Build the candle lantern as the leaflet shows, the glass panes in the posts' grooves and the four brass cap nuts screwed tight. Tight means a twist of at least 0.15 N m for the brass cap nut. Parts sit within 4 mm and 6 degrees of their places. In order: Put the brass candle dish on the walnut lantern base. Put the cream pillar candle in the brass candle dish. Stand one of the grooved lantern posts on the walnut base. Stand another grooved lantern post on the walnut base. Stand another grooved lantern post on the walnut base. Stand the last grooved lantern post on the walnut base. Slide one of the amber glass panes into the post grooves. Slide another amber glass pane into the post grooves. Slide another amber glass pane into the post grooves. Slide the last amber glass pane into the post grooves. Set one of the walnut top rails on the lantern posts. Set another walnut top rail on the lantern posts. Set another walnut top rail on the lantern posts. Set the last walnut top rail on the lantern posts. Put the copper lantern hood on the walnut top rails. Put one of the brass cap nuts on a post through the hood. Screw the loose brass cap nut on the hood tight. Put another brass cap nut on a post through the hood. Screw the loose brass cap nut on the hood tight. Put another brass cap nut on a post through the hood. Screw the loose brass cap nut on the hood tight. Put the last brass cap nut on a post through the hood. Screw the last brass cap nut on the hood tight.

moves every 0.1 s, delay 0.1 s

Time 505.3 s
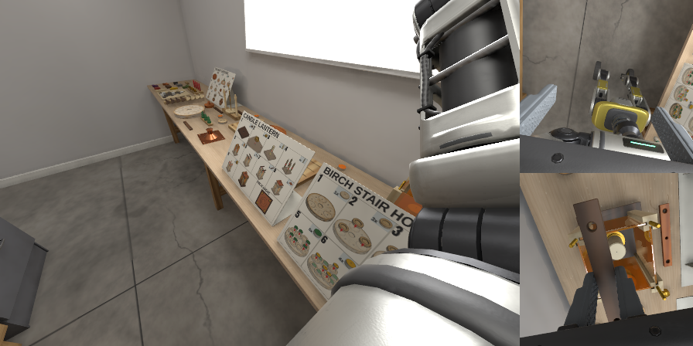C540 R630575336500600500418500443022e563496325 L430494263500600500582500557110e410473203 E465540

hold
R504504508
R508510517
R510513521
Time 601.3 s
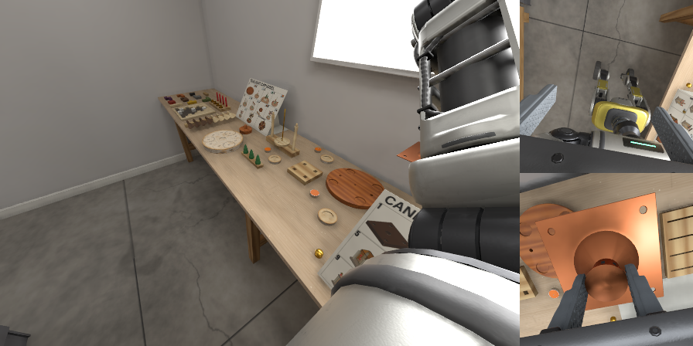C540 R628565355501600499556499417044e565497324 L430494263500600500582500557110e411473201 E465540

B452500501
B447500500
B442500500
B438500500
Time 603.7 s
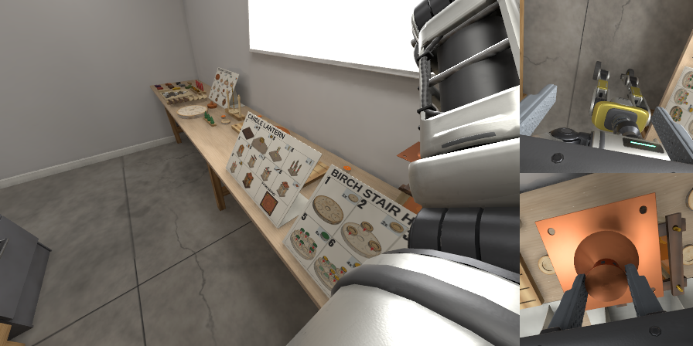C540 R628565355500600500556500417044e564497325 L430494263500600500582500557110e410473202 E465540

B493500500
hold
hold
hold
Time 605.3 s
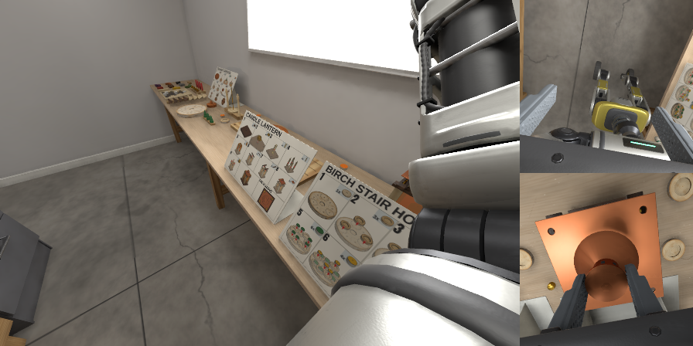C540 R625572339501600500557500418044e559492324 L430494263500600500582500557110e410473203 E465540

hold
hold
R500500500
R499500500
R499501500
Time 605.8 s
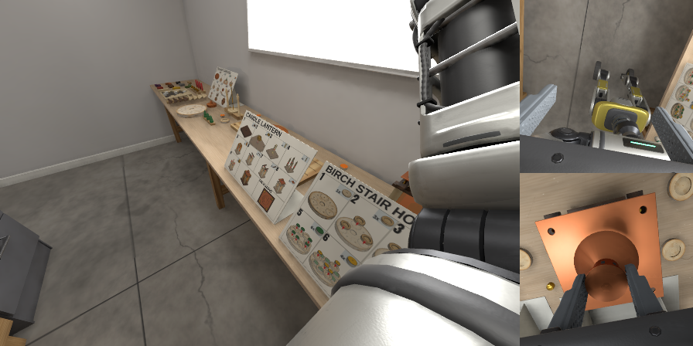C540 R625573339501600500557499418044e559492324 L430494263500600500582500557110e410473203 E465540

R499503500
R500505500
R500505500
R500505500
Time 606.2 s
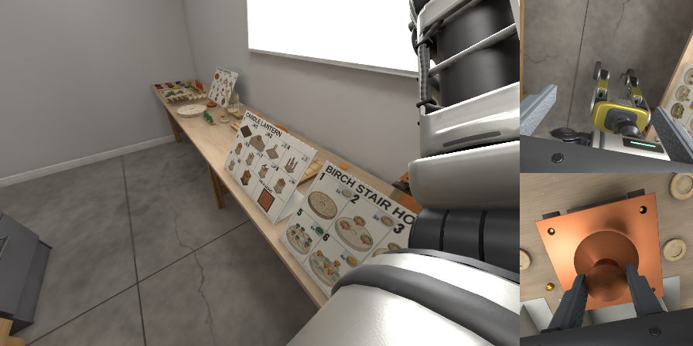C540 R625574339500600500557500418044e559493324 L430494263500600500582500557110e410473203 E465540

R500504500
R500504500
R500505500
R500505500
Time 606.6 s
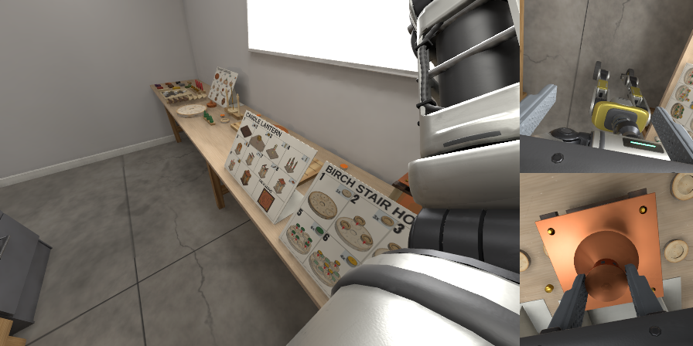C540 R625577339501600500557499418044e560494324 L430494263500600500582500557110e410473203 E465540

R500505500
R500503500
hold
R500501500
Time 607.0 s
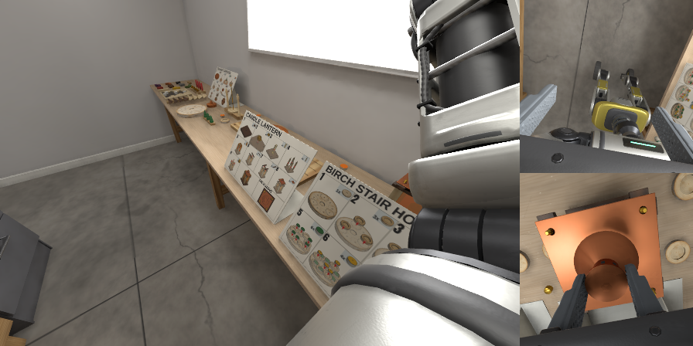C540 R625578339500600500557500418044e560494325 L430494263500600500582500557110e410473203 E465540

hold
hold
R500501500499500500519
hold
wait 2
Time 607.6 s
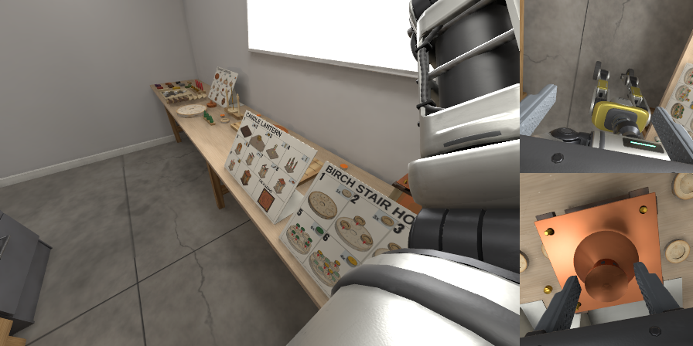C540 R625578339500600499557499418063e560494325 L430494263500600500582500557110e410473203 E465540

R500492500
R500479500
R500470492
R500469477
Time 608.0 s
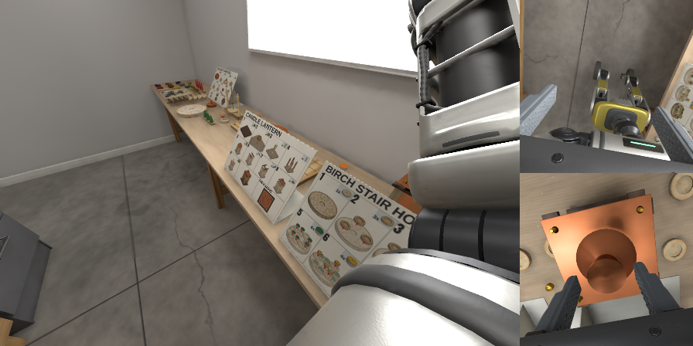C540 R625571338501600499557499418063e558491323 L430494263500600500582500557110e410473203 E465540

R499476462
R499489451
R500498449
R500501454
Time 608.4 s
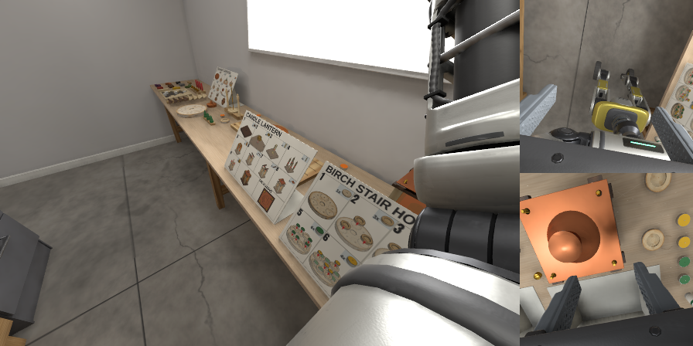C540 R625564319500600500557500418063e557484318 L430494263500600500582500557110e410473203 E465540

R500500467
R500500484
hold
hold
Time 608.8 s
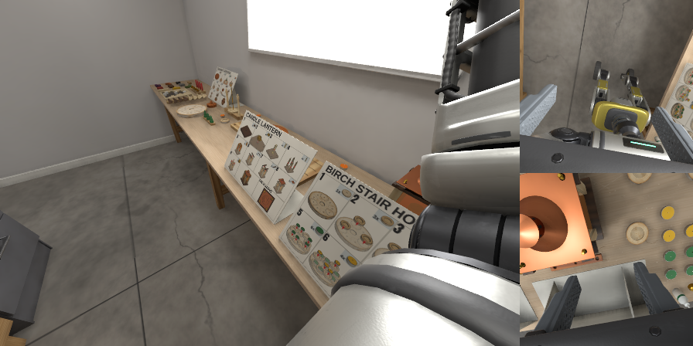C540 R625564310500600500557499418063e558482315 L430494263500600500582500557110e410473203 E465540

hold
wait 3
R500501501
hold
hold
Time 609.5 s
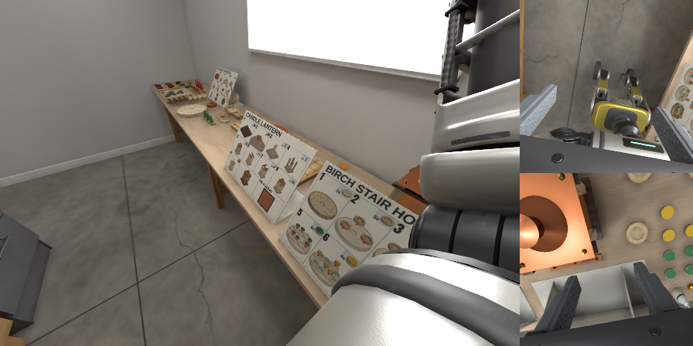C540 R624565310500600499557499418063e558482316 L430494263500600500582500557110e410473203 E465540

hold
B503500500
B509500500
B518500500
B528500499
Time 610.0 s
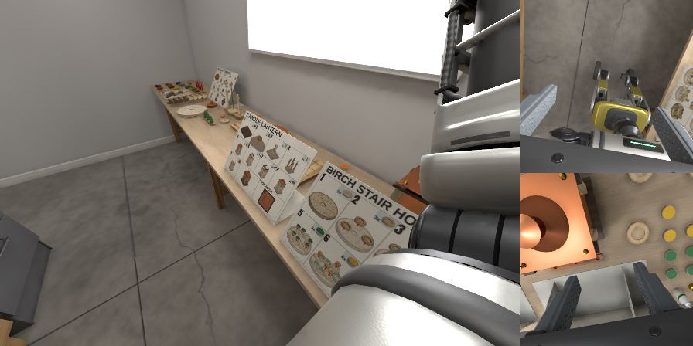C539 R624565310500600499557499418063e557482317 L430494263500600500582500557110e409473204 E465540

B538500499
B546500499
B553500499
B559500499
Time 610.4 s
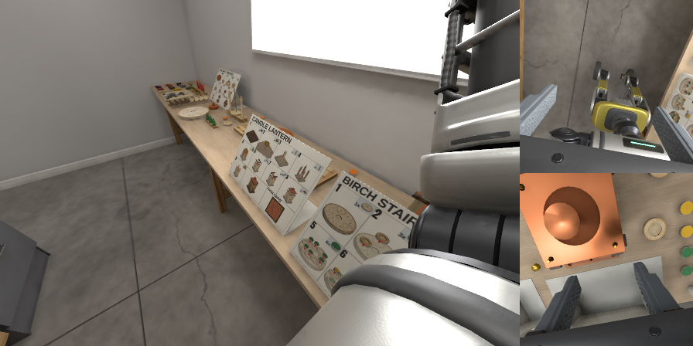C540 R624565310500600499557499418063e556482318 L430494263500600500582500557110e408473206 E465540

B563500499
B566500499
B568500499
B569500499
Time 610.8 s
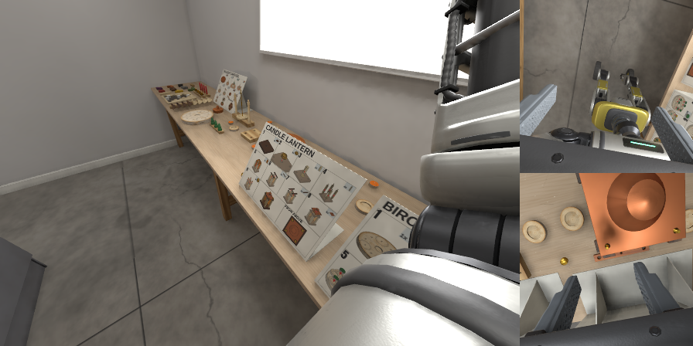C540 R624565310500600499557499418063e556482319 L430494263500600500582500557110e407473206 E465540

B568500499
B566500499
B562500499
B557500499
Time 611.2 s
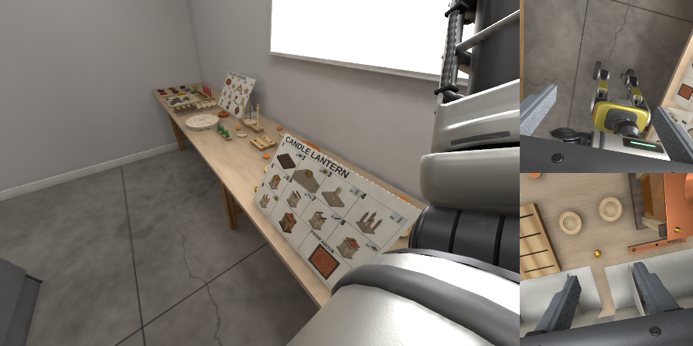C540 R625565310500600499557499418063e556482318 L430494263500600500582500557110e408473205 E465540

B551500499
B544500499
B535500499
B526500499
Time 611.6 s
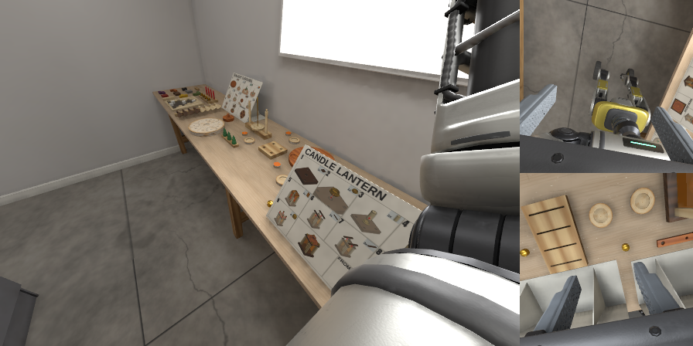C540 R625565310501600499557499418063e557482316 L430494263500600500582500557110e409473204 E465540

B517500500
hold
hold
hold
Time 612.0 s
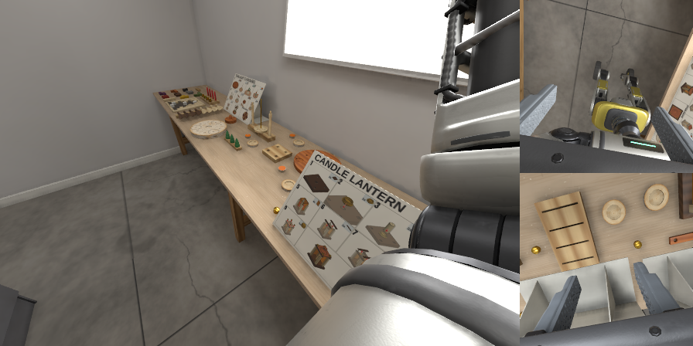C540 R625565310501600499557499418063e558482315 L430494263500600499582500557110e410473202 E465540

hold
hold
R499500488500500500478
R499501473
